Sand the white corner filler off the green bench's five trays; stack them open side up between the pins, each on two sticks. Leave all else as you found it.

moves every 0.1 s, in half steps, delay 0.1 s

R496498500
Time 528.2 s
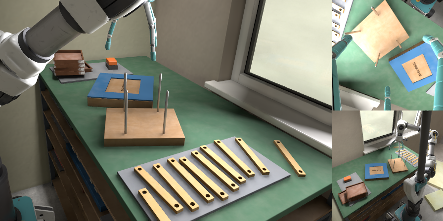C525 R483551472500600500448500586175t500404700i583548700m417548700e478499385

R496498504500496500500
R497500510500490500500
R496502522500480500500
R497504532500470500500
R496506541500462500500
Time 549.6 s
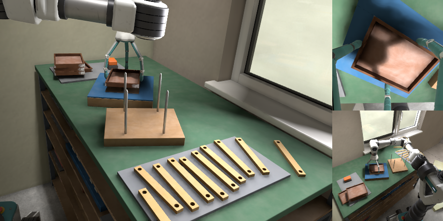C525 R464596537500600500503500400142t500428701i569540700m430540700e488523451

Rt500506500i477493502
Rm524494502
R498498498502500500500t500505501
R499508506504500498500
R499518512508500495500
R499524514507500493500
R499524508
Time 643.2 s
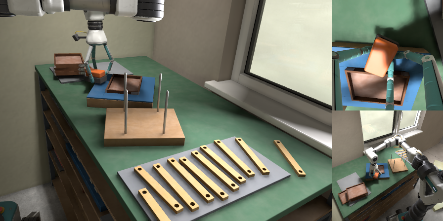C525 R437602537507600496543500590037t500454698i513509696m496511696e486515471

hold
hold
R499498532500514498500
R500498566500528498500
R501498596500538498500e475488583
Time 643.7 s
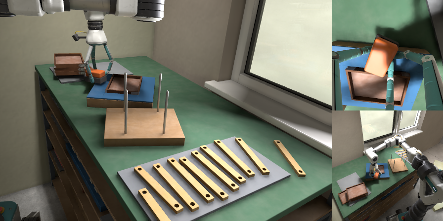C525 R437602538507600496544501590037t500454698i513509696m496511696e486515471

R503500600500540498500e471484583
R523496576502528498500
R540496541502516498500
R539498484
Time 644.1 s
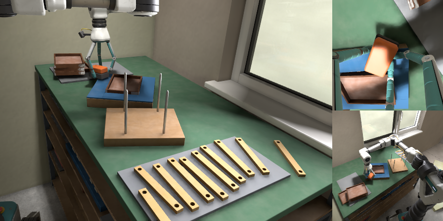C525 R438602553506600494561501579037t500454698i513509696m496511696e481513484

R519502444
R489500465
R471496511i494478495m492473496
R486494541
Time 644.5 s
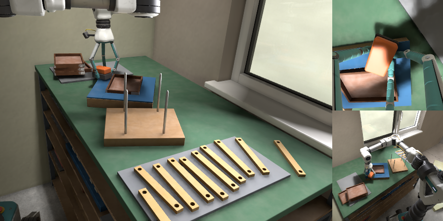C525 R442602550507600494564500577037t500454698i514509696m497511695e483514479

R513496533
R526498482
R515500442
R487498465
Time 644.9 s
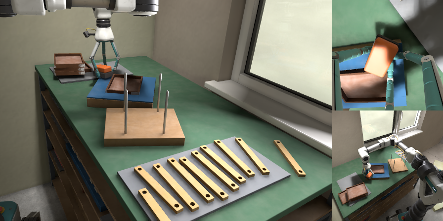C525 R442602555507600494563500577036t500454698i513509697m496511695e482514483

R469496513
R484494542
R513496533
R526498482
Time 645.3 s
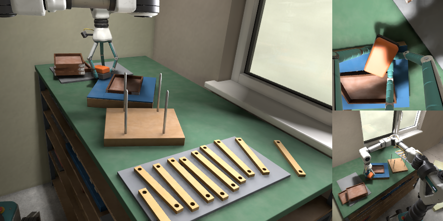C525 R440602554507600494563500577036t500454698i512510697m494511696e482514484

R517500442
R487498467
R471496515
R484494542
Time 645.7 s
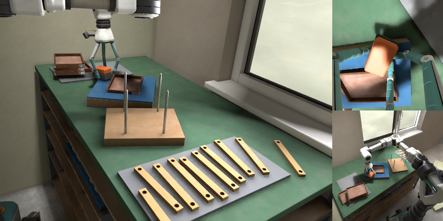C525 R442603550507600495563500577036t500454698i512510697m495511696e483514479

R509494533i499477494
R523498490
R518500458
R490498475
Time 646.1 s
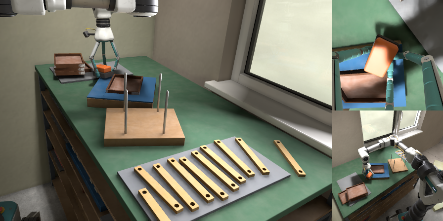C525 R442602555507600494563500577036t500454698i512510696m495511696e482514483

R473496508e492490525
R485494529
R508494525
R523496488
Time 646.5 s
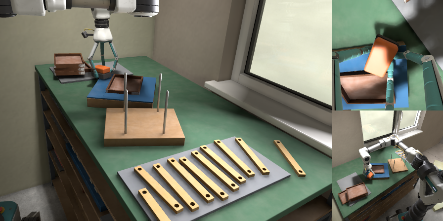C525 R440602554507600494563500577036t500454698i513510696m495511696e481513484

R516500458
R490498473
R472496506
R484494528
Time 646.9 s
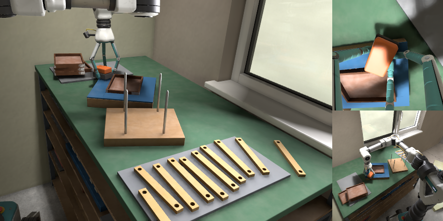C525 R442602552507600494563500577036t500454698i513509696m496511695e483514481

R508494525
R523498488
R516500458
R490498475
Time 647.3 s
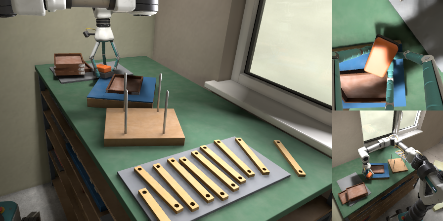C525 R442602555507600494563500577036t500454698i513510696m495511696e482513483

R470496507
R485494529
R508494523
R523498488
